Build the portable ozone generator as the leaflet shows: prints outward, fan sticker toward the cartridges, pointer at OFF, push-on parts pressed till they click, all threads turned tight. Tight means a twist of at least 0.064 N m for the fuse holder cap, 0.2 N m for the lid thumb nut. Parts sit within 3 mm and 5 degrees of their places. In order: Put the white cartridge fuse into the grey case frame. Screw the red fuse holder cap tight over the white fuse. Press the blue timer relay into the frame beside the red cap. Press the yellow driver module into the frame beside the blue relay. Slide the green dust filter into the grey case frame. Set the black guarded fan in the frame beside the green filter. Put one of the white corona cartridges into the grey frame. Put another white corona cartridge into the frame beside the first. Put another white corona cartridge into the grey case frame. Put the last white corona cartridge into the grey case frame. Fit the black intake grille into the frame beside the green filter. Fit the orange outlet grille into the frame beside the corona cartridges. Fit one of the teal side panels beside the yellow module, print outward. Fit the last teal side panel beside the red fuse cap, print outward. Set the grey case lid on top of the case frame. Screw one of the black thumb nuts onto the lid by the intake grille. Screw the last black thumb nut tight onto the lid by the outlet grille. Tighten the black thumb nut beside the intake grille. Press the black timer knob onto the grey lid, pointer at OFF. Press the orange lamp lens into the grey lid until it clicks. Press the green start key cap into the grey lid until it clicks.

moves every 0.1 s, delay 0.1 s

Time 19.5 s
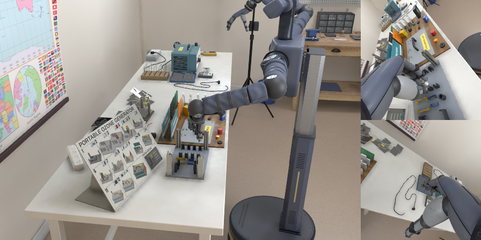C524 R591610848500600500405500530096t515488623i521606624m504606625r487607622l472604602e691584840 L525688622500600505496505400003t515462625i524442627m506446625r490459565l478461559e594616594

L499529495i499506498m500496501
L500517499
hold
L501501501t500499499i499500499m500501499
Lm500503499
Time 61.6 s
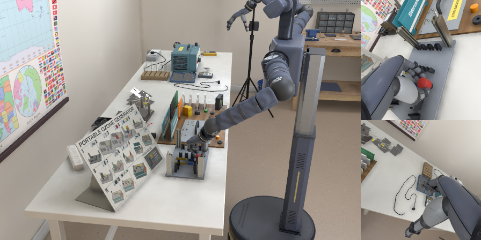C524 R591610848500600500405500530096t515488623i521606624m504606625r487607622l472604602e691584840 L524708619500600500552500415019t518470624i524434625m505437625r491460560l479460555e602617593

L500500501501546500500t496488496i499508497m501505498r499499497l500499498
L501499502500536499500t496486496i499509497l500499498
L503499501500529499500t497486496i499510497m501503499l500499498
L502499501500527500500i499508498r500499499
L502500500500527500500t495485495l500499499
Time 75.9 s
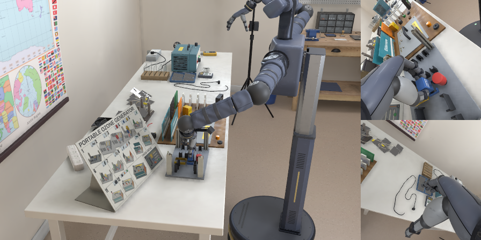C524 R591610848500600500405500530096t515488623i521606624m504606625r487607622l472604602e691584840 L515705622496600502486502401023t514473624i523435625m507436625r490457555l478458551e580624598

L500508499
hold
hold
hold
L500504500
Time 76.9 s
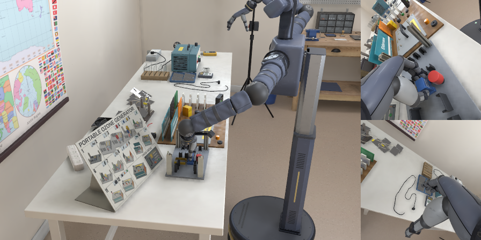C524 R591610848500600500405500530096t515488623i521606624m504606625r487607622l472604602e691584840 L515709622495600502486502401023t514474624i524436624m506437624r490457555l478458551e578625599

L500511499
Lt502479494i499505499m499510496
L500507499
hold
L500506499
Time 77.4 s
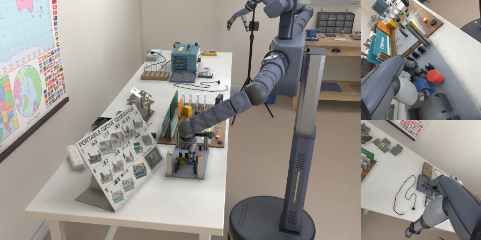C524 R591610848500600500405500530096t515488623i521606624m504606625r487607622l472604602e691584840 L515710622495600502486501401023t514474624i524436625m505437624r490457555l478458551e578625599

L500504499
L500502499
L500500499
L500498499
hold
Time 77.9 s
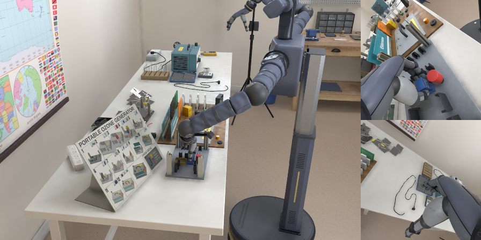C524 R591610848500600500405500530096t515488623i521606624m504606625r487607622l472604602e691584840 L515710622496600502485501401023t514474624i524436625m505437624r490457555l478458551e578625599

hold
L500498500t501485497i499505499m500509497
Lt500495499i500502499m500503499
L500498500t500501500i500499500m500499500
L500497500t500502500i500498500m500498500
L500490500t500503500i500497500m500497500
L500482503t500504500i500496500m500496500
L500475515500503500500t500511500i500487500m500487500r500500503l500501504
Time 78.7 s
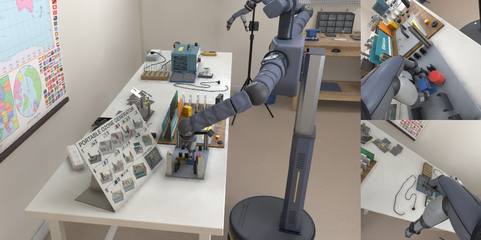C524 R591610848500600500405500530096t515488623i521606624m504606625r487607622l472604602e691584840 L515707622496600502486501401029t514477624i524433625m506433625r490457555l478458551e579624599

L500473529499505499500t501509500r500501504l500501503
L499477542499507499500m501490500r500502507l501502506
L499482550500508499500r500501504l500500503
L498486553500508500500l500500503
L498489553500509500500r500500502l500500502
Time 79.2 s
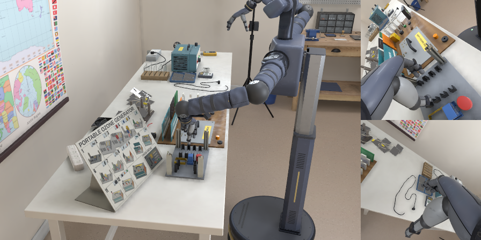C524 R591610848500600500405500530096t515488623i521606624m504606625r487607622l472604602e691584840 L515695641497600501475501403051t515486624i524420625m506420625r490459562l478460556e579623599

L499491554500510499500
L500492554500510499500r500500502e474501514
L499493554500509500500r500500502l501500501e471500518
L498493554500510500500
L499495554500510499500
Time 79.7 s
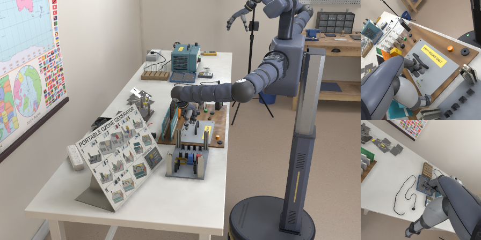C524 R591610848500600500405500530096t515488623i521606624m504606625r487607622l472604602e691584840 L514690670498600501458500409052t515486624i524420625m507420625r490459565l479460559e566624606

L499495554501510499500r500501501l500501501
L499496554501510500500
L499496554500511500500e468500535
L499496554500511500500e469499538
L499497555500510500500e470501543
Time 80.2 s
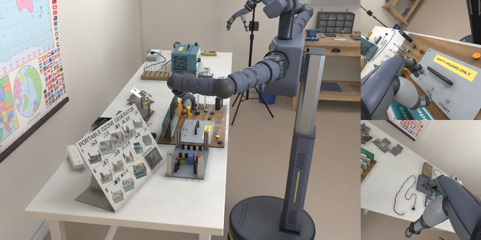C524 R591610848500600500405500530096t515488623i521606624m504606625r487607622l472604602e691584840 L513688699499600501441501419052t515486624i524420625m507420625r490460566l479461560e549626622

L499498555500509500500e473502545
L499498554500509500500
L499498554500509500500
L499498554500509500500
L499500554500509500500e486501555
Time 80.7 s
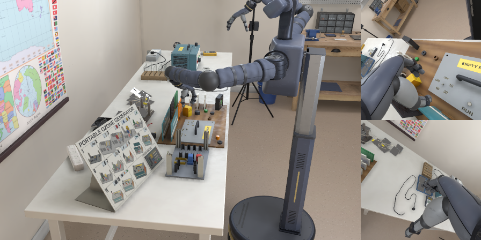C524 R591610848500600500405500530096t515488623i521606624m504606625r487607622l472604602e691584840 L512687729500600501428501431052t515486624i524420625m507420625r490460566l479461560e534627646

L499501554500508501500e490501556
L499504551500507501500e495503554
L500509543500506500500e499505549
L500513525e501508531
L500516508500501501500e501508512
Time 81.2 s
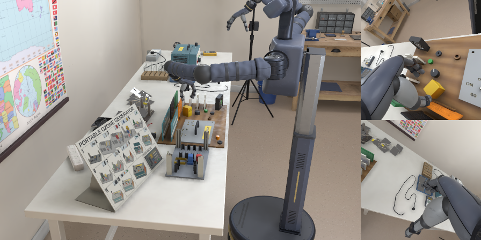C524 R591610848500600500405500530096t515488623i521606624m504606625r487607622l472604602e691584840 L512689755501600500419501441052t515486624i524420625m507420625r490460566l479461560e530629676

L499511499e501506501
L500504498e500504500
Le500500499
hold
hold
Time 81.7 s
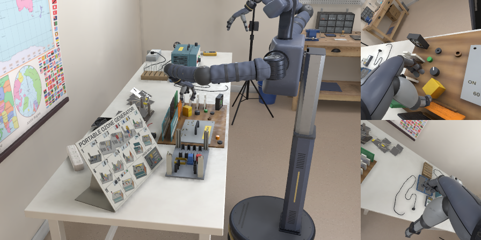C524 R591610848500600500405500530096t515488623i521606624m504606625r487607622l472604602e691583840 L511693755500600500419500441052t515486624i524420625m507420625r490460566l479461560e530632679

L500509501t500499500
L500519500i500501500m500501500
L500525500
L499524500500499500500
L500521501
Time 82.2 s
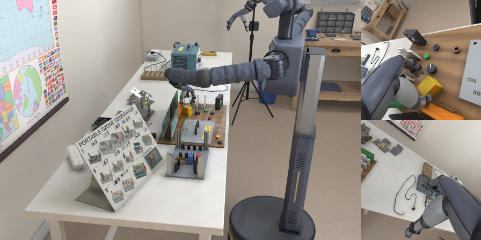C524 R591610848500600500405500530096t515488623i521606624m504606625r487607622l472604602e691583840 L511701756500600500419500441050t515486624i524421625m506420625r490460566l479461560e531635680

L500516500
L501509500
hold
hold
hold
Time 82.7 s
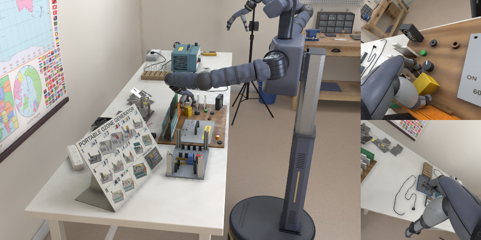C524 R591610848500600500405500530096t515488623i521606624m504606625r487607622l472604602e691583840 L512707756500600500419500441050t515486624i524421625m506421625r490460566l479461560e532640682

Lt500495500i500505500m500504500
hold
Li500505500m500504500
Lt500496500i500505500m500504500
Li500505500m500504500
Lt500497500i500505500m500504500
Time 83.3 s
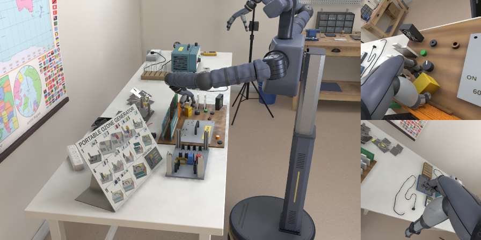C524 R591610848500600500405500530096t515488623i521606624m504606625r487607622l472604602e691583840 L512707756500600500419500441040t515481624i524427625m506425625r490460566l479461560e532639682

Lt500496500i500499500m500504500
Lt500501500m500504500
Lm500504501
Lm500504501
Lm500505500
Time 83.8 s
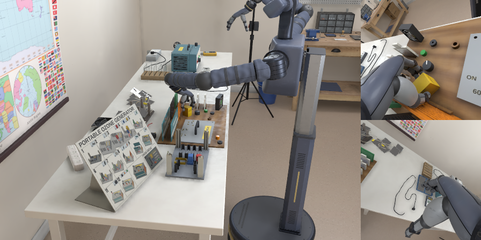C524 R591610848500600500405500530096t515488623i521606624m504606625r487607622l472604602e691583840 L511707756500600500419500441035t515480624i524427625m506431625r490460566l479461560e532639682

Lt500495500i500502500m500502499
Lt501484497i499508498m500506497r500499498l500499498
Lt502474493i499513497m499510495r500500497l501500497
L500496500t502472491i499513496m499514494
L500488500t502473492i499514497m499515494r500500497l501499497e498491497
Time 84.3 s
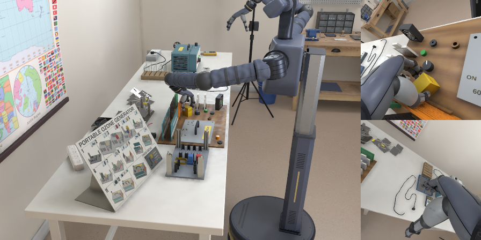C524 R591610848500600500405500530096t515488623i521606624m504606625r487607622l472604602e691583840 L511707756500600500419500441030t515477624i524430625m506434625r490460564l479461558e532639682

L500478500r500500497l501500497e496484496
L501468499
L505477498r500500497l500500498
L511501496
L512519495500501499500t504472491r500499497l500499498
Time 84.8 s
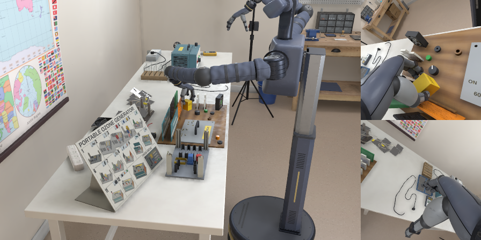C524 R591610848500600500405500530096t515488623i521606624m504606625r487607622l472604602e691584840 L512696756500600500419500441029t514477624i524431625m506434625r491460560l479461554e530633679

L507522497
L502515499
L500507500r499499499l500499499
L500501500
hold
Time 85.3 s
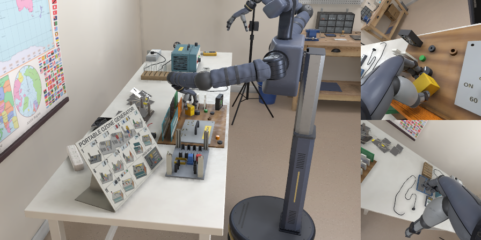C524 R591610848500600500405500530096t515488623i521606624m504606625r487607622l472604602e691584840 L515705754501600500419500441029t515477624i524431625m506434625r491459557l479460552e531638677

Lr500499499l500499499
L500499500
hold
L500502500
L500505501
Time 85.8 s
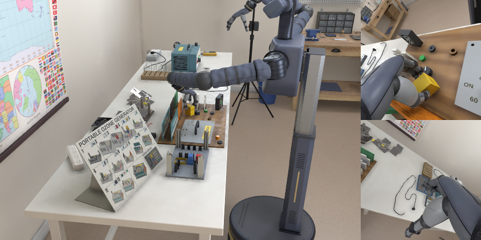C524 R591610848500600500405500530096t515488623i521606624m504606625r487607622l472604602e691584840 L515704754501600500419500441029t515477624i524431625m506434625r490458556l478458551e531638678

L500506501
L500504500
L500502500500499501500
hold
hold
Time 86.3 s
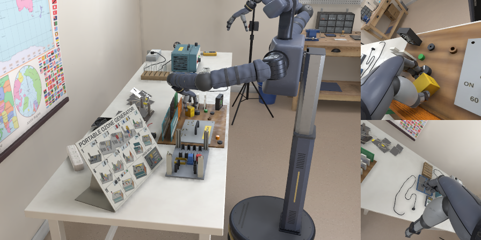C524 R591610848500600500405500530096t515488623i521606624m504606625r487607622l472604602e691584840 L515707755500600500419500441029t515477624i524431625m506434625r490458556l478458551e532639678

hold
Lt503478494i498510497m500511496r500499500
Lt501491498i499504499m500504498
Lt500501500i500499500m500499500r500501500
Lt500502500i501498500m499498500r500501500
Lt500503500i500497500m500497500
Lt500504500i500496500m500496500
Lt500509500i500490500m500488500r500502502l500501501
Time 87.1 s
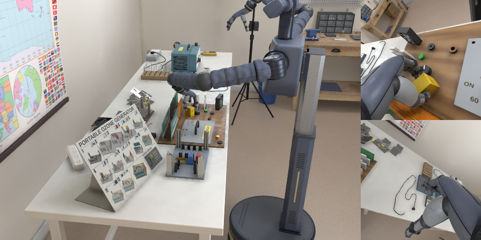C524 R591610848500600500405500530096t515488623i521606624m504606625r487607622l472604602e691584840 L515707755500600500419500441035t514480624i524428625m506431625r490458556l478458551e531639678

Lt500507500i500493500r500501506l501502505
Lr500501505l500502504
Lr500500504
Lt501500500r500500502l501502503
L500493499r500500502
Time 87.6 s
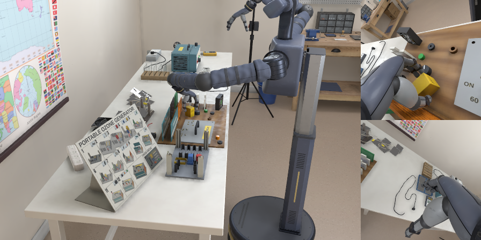C524 R591610848500600500405500530096t515488623i521606624m504606625r487607622l472604602e691584840 L515707755500600500419500441052t514487624i524420625m506420625r490460562l478460555e531639678

L500486499r500500502
L500482500r500500502l500500501e498489496
L500484500r500500502l500500501e498489498
L500490500e499492498
Lr500500502l500499501
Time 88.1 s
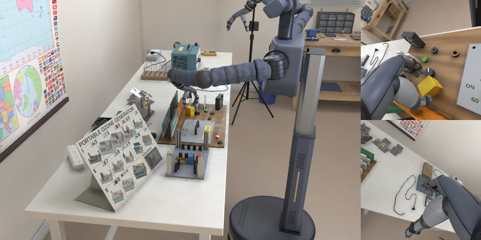C524 R591610848500600500405500530096t515488623i521606624m504606625r487607622l472604602e691584840 L515700755500600500419500441052t515487624i524420625m506420625r491460565l479462558e531635677

hold
Ll500499501
L500499500t500496500i500503500m500503500
L500493500500498500500i500502500m500502500r500500499
L500486500500495500500t500487499i499506500m500506499r500500498l500500499
L500479499500491500500t500499500i500501500m500501500r499500500l500500501
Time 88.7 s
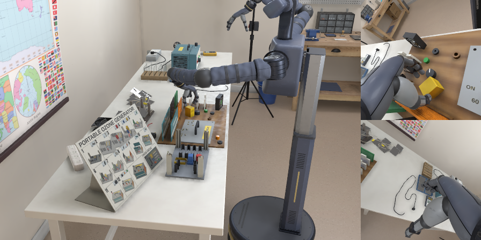C524 R591610848500600500405500530096t515488623i521606624m504606625r487607622l472604602e691584840 L515698755500600500421500439047t515484624i524422625m506422625r491460566l479461559e530634676

L500477499500488500500t501489499i499506500m500506499r499500499l500500499
L499488499500490500500t500504500i500499500m500500501r500500501l500500501
L499504499500493499500
L500509500t499506501i500498500
L500504500500499500500m500499500
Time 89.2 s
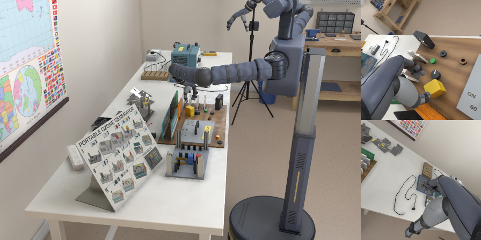C524 R591610848500600500405500530096t515488623i521606624m504606625r487607622l472604602e691584840 L515693754500600500432500427041t515481624i523424625m506425626r490460566l479461560e530631670

hold
hold
hold
hold
L499510500
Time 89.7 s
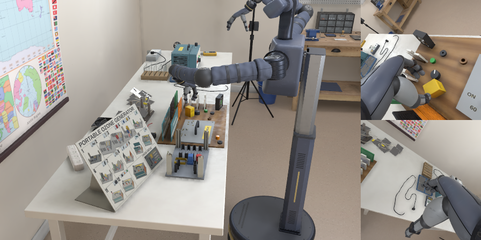C524 R591610848500600500405500530096t515488623i521606624m504606625r487607622l472604602e691584840 L515693754500600500432500427043t515482625i523424625m506424625r490460566l479461560e530631670

L499519500e502508501
L499525499e502511503
L500525499e502511503
L500522500e503510502
L500516500e502508502
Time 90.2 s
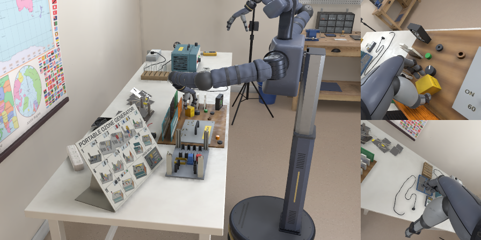C524 R591610848500600500405500530096t515488623i521606624m504606625r487607622l472604602e691584840 L515704754500600500432500427043t515482625i523424625m506424625r490460566l479461560e531636672

L500508500
hold
hold
hold
Lt500494500i500505500m500505500
hold
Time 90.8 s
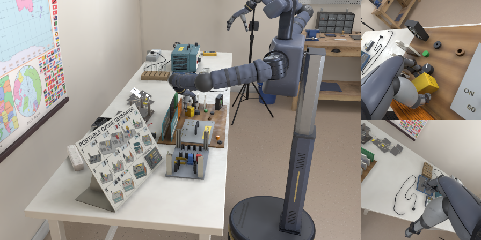C524 R591610848500600500405500530096t515488623i521606624m504606625r487607622l472604602e691584840 L515707754500600500432500427043t515482625i523424625m506424625r490460566l479461560e531638672

Lt500494500m500505500
Lt500495500i500505500m500505500
Lt500495500m500505500
Lt500499500i501500500m500501500
Lt501488497i500504499m500505498r500500498l500500499
Lt502477493i499509498m500510496r500500497l501500497
Lt503471489i498513496m500513494
Lt502473490i498514496m499514494r500500497
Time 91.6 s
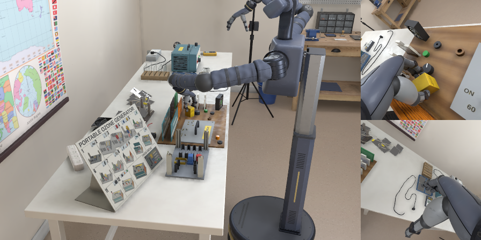C524 R591610848500600500405500530096t515488623i521606624m504606625r487607622l472604602e691584840 L515707754500600500432500427029t515474624i524430625m506430626r490460565l479461559e531638672

L500496500t502472490i498516496m499515494r500500497l501500497
L500488500
L500478500i499515496r500500497
L500468499501499500500r500500497l500500498
L499461492501498500500e497478486
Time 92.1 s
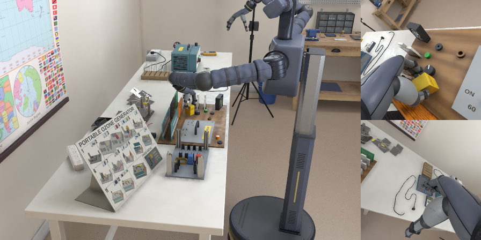C524 R591610848500600500405500530096t515488623i521606624m504606625r487607622l472604602e691584840 L515702754500600500432500427028t515474624i524431625m506431625r491460561l480461555e531636671

L498458481500497500500
L497462468500495500500t503472490r499499498l500499498
L497469458500494500500
L496476452500494499500e509486456
L495482450500494499500e512488457
